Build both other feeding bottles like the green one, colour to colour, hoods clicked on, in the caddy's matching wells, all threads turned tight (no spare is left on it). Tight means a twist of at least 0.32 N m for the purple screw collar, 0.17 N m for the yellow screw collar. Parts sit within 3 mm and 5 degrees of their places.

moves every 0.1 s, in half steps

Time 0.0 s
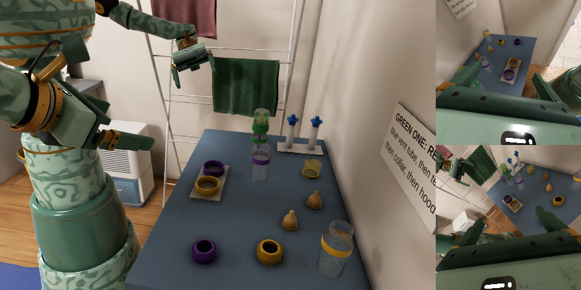C529 R464550352545552573574524437110e372494313 L485562462522547415406533494110e405510513

hold
R501498502
R509496504502502496500
R522490510504506491500e505502501
R537482516505512485500e509502499
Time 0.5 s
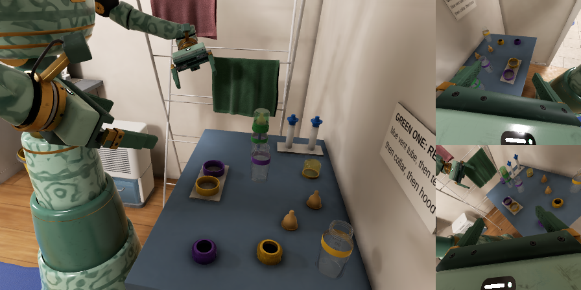C529 R467549354548549572573523436110e373495313 L484562462522548415406533494110e405510513

R549478518508516482500e513504502
R560474516510522478500e516508504
R568472514510530478500e519508505
R572476509510536481500e522510506
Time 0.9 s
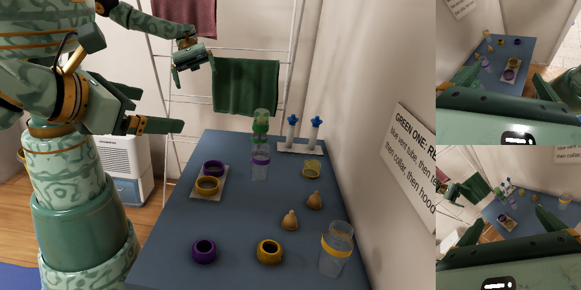C529 R479544357566536566565517426110e376496314 L485562462522548415406533494110e405510513

R572484500508540486500e525510507
R567498492505544493500e527510507
R557514486501546502500e528508509
R543532482497546511500
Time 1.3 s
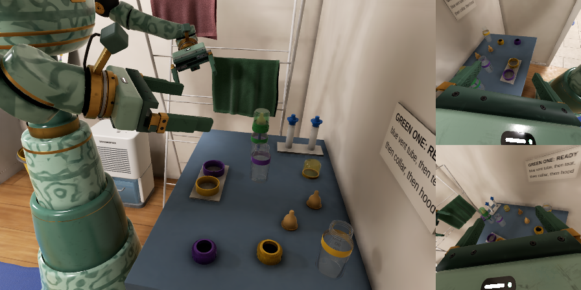C529 R493543356585529544541516410110e382498315 L485562462522548415406533494110e405510513

R528548480493542520500e529508506
R511562482488538528500e531506505
R493572488486532536500e530504504
R479572491485526538500e528502505
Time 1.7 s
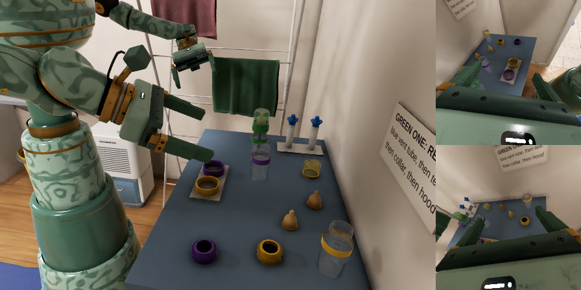C529 R497555352586547517511514402110e389499317 L485562462522548415406533494110e405511513

R467570494483518539500e525502504
R461562497484512537500
R461552500487508533500
R466538501488504528500
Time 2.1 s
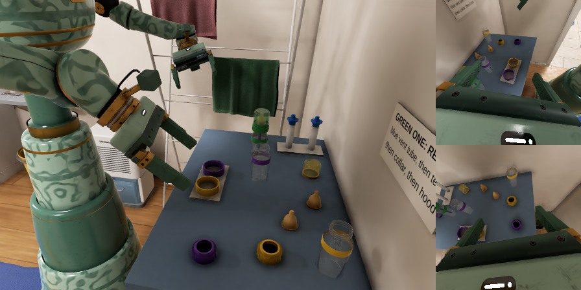C529 R489569352572569502499504400110e393500318 L485562462522548415406533494110e405511513

R473526502491502521500
R484514500495500512500
R493506500499500505500
hold
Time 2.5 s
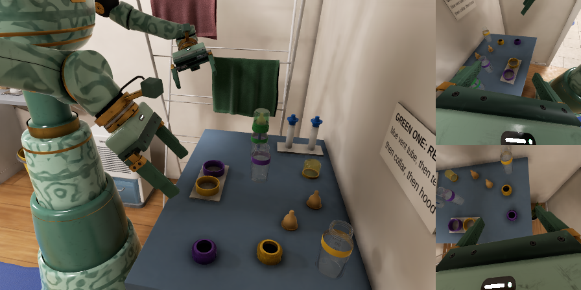C529 R486573352564576498498500400110e395500318 L485562462522548415406533494110e405511513

R500498500
hold
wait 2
L498500497498498501500
L491510480492490502500
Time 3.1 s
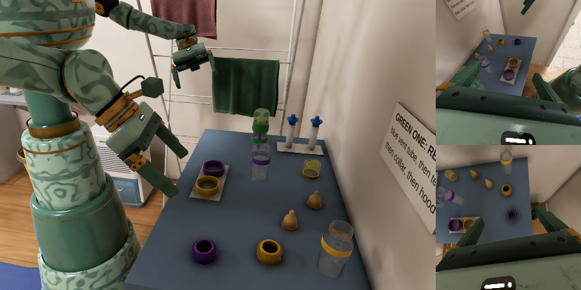C529 R486573352564577498497500400110e395500318 L484562462522547415406533494110e405511513

L479526452482476508500e466512464
L468544428472460516500e449516446
L456558419470448524500e432516430
L446566425475444528500e426512423
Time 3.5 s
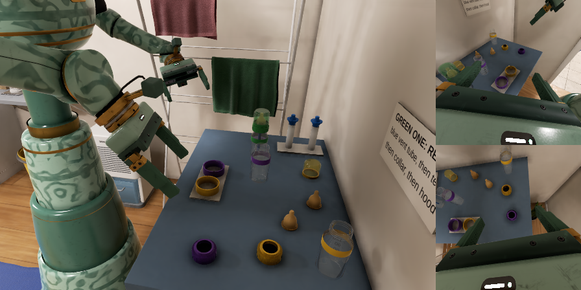C529 R486573352564577498497500400110e395500318 L478571449540536416408519465110e395514503

L444564438482448529500e430504427
L452552456491460524500e447498443
L470532476495476515500e469498467
R501500502 L489512493
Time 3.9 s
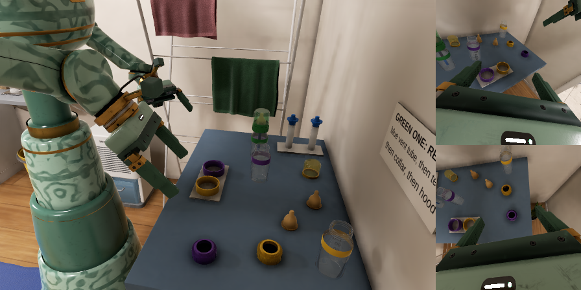C529 R486573352564576498497500400110e395500318 L468582439558537427421501438110e384514491

L497504499501498502500
hold
hold
B500500502
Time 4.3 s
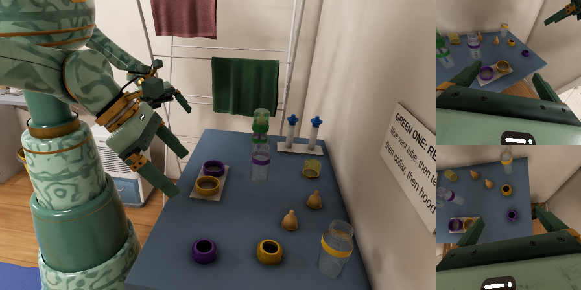C529 R486573352564576498497500400110e395500318 L468583439558538428422500438110e383514490

L501498502 B503502510
B507505523
B511508538
B514511551
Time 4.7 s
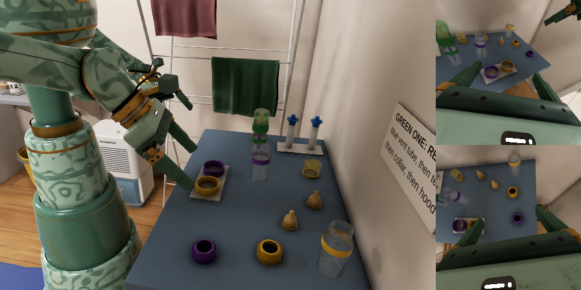C529 R493573359565576503504500400110e404500320 L470582446562538432426500433110e382514492

B516514561
B518516569
B520517574
B520517575
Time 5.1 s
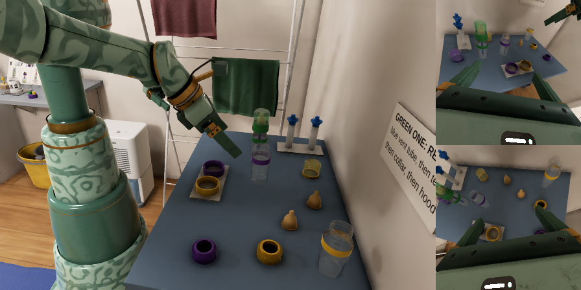C529 R512573387563576515523500403110e433500331 L472582467575538445441500420110e377514495

B519516572
B518515567
B516513559
B513511548
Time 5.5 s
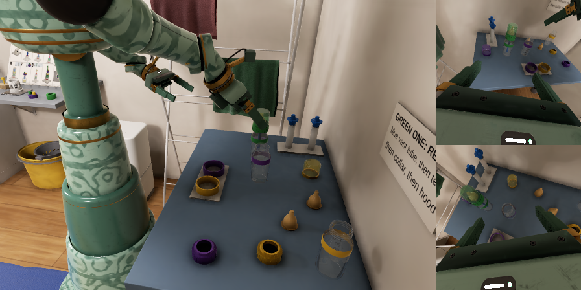C529 R525573419558577527542500409110e459500348 L471582489584538461458500409110e372514497

B510508535
B506504520
hold
hold
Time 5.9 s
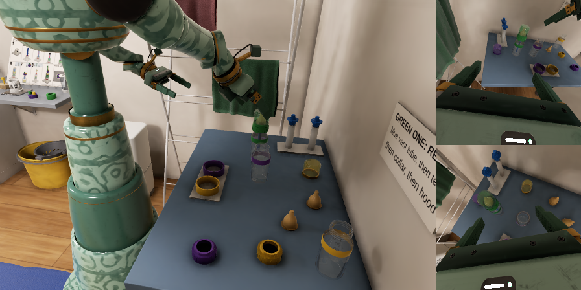C529 R529573431556577531549500413110e467500355 L469582497587538467464500407110e370514498

hold
hold
hold
hold
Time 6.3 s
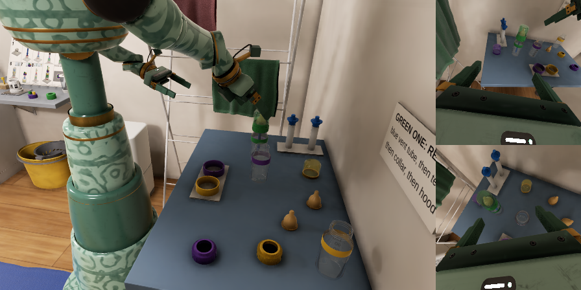C529 R528573430556576531549500413110e467500354 L469582496587538467464500407110e370514498

hold
hold
hold
hold
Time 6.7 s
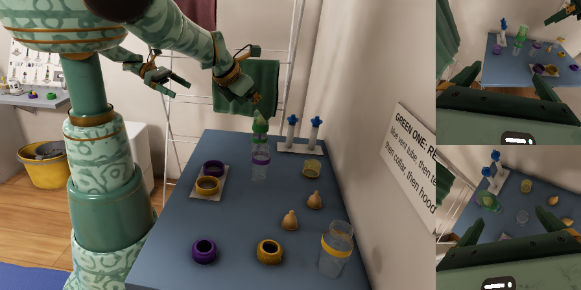C529 R528573430556576531549500413110e467500354 L469582496587538467464500407110e370514498

Re501504497 Le494506501
R500498500e501508495 L500498500e489510504
Re502512492 Le484514504
Re504512491 Le484516504
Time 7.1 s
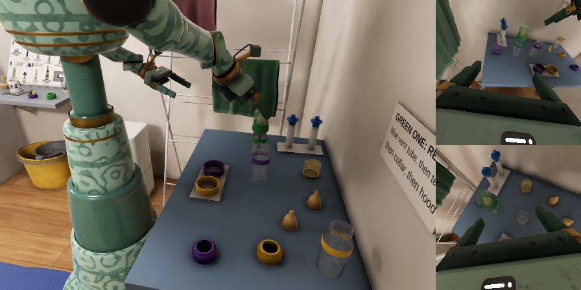C529 R528573430556576531548500413110e467501353 L469582496587538467464500407110e368516498

Re504514491 Le482518505
Re506518490 L498498501e480520509
R500498500e505520488 Le478524510
Re506522487 Le477526513
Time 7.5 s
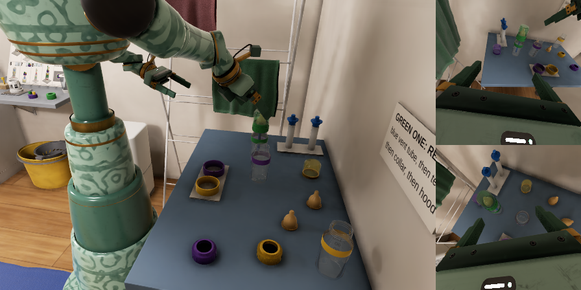C529 R528573430556576531548500412110e468505351 L469582496586538467464500407110e364520500

Re506524487 L500498500e478528515
Re507526489 Le477530516
Re509528488 Le478532517
Re509528488 Le479532519
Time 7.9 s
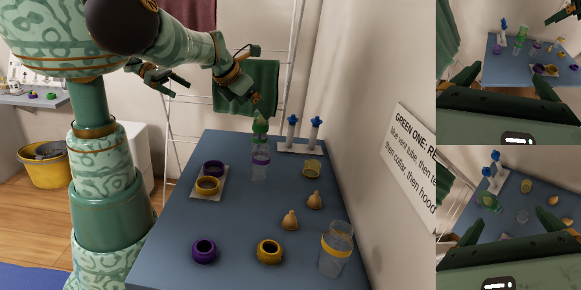C529 R528573430556576531548500412110e470511349 L469582496586538467464500407110e359527504

Re509528488 L500496500e480532518
Re508528491 Le481532515
Re508528491 Le484532512
Re509528492 Le486532508
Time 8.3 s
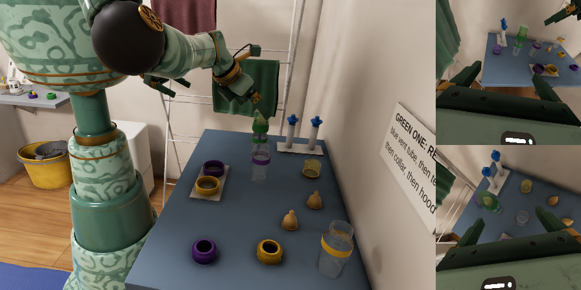C529 R528572430557576531548500412110e472517346 L469582496586538467464500407110e355533507

Re509528492 Le486532503
Re509528492 Le488534500
Re512528493 L500498500499500498500e488534495
Re512528493 Le489536493
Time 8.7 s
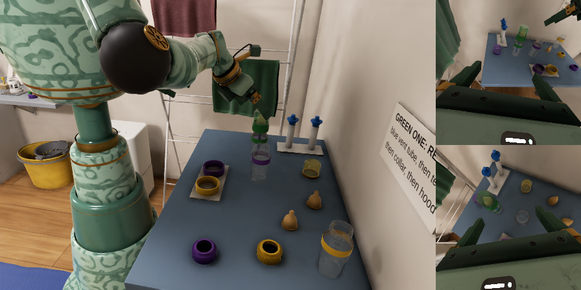C529 R528572430556576531548500412110e474523345 L469582496586538467464500407110e353541507

Re510530494 L498500501e491536492
R498500501e511530496 Le492536491
Re511530496 Le494536490
R500500500e514528497 Le496536489
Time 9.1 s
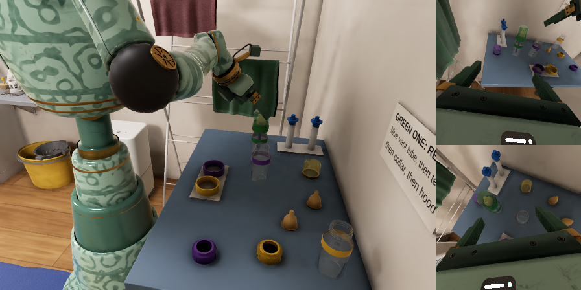C529 R528572430557576531548500412110e476529343 L469582496587538467464500407110e351548505

Re514528497 Le497536490
Re512530497 Le498536492
R500500500500498500500e512526497 L500500500e499532494
Re511520498 Le500526496
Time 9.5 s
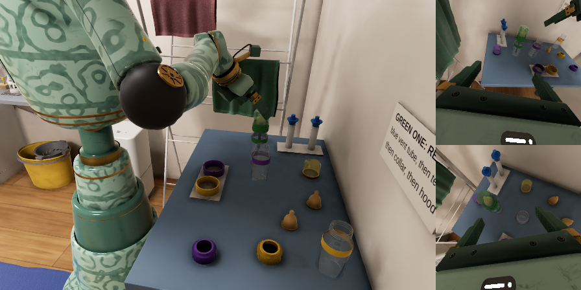C529 R528572430556576532549500413110e479535343 L469582496587538467464500407110e350556503

Re509514499 Le498518497
hold
R500502500e505510501 L500502500e499510498
Re504510502 Le499510498
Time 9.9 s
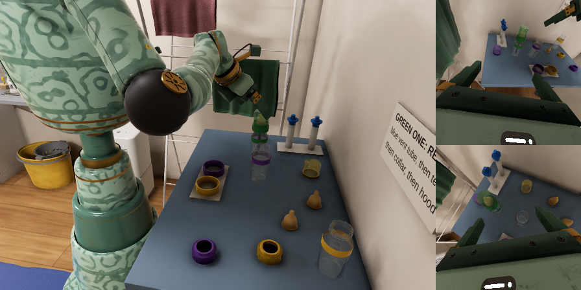C529 R528572430556576532549500413110e480537342 L469582496587537467464500407110e350559502

hold
hold
hold
R499500498500502500468 L500500500500500500460
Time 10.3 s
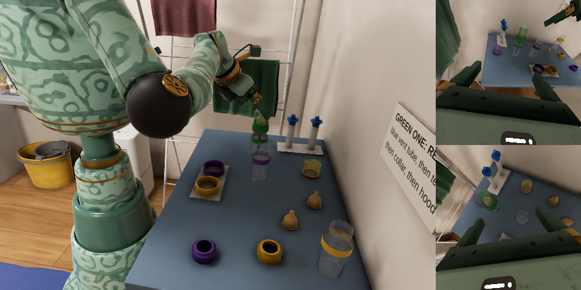C529 R528573430556576532549500413110e480538342 L469582496587537467464500407110e350560502

R502496492500504500500 L500500500500498496460
R509490479500510500500 L500502500496494489460
R520494454500520500500 L500506500493492479470
R531500429500528500500 L499510503492490474500
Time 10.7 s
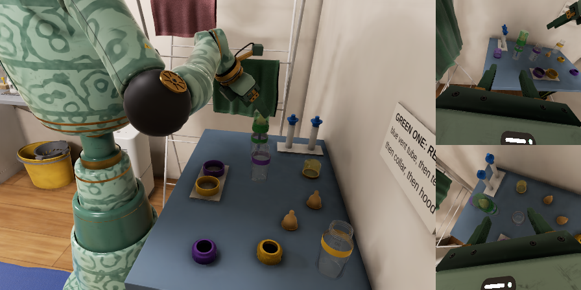C529 R530571425559576527541500409078e480535340 L469583496590529469467500406039e348559504

R537510412500530500500 L499514505493490479500
R541516403499530498500 L500516507495492487500
R542522400497526499500 L500512504499494494500e499500514
R542524400498524501500 L498504501501498497500
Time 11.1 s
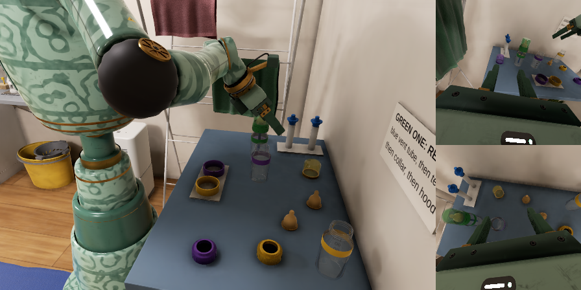C529 R539574405563576514522500402078e477523331 L469586497595518474473500404040e347558510

R542524400500522500500 L500500500
R540524401500522500500
R538526402499522498500
R539528404499522498500
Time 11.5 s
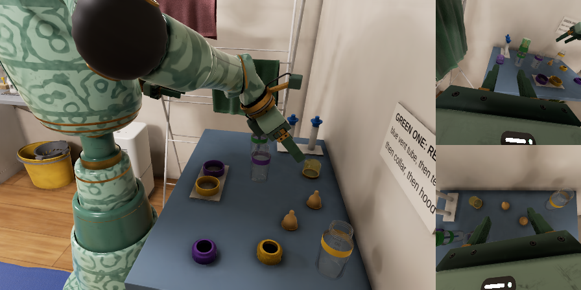C529 R547580384565576504506500400078e476510325 L469586497595517474473500404040e347558511

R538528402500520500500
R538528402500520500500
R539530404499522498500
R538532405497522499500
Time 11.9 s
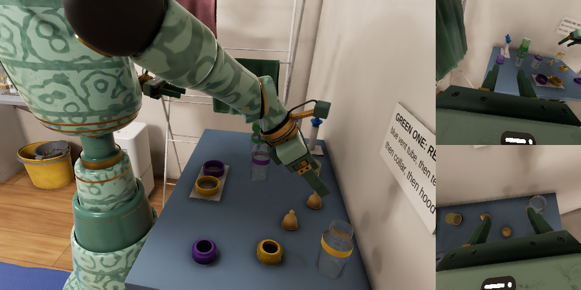C529 R556586363565576494490501400078e476505324 L469586497595517473473500404040e347558511

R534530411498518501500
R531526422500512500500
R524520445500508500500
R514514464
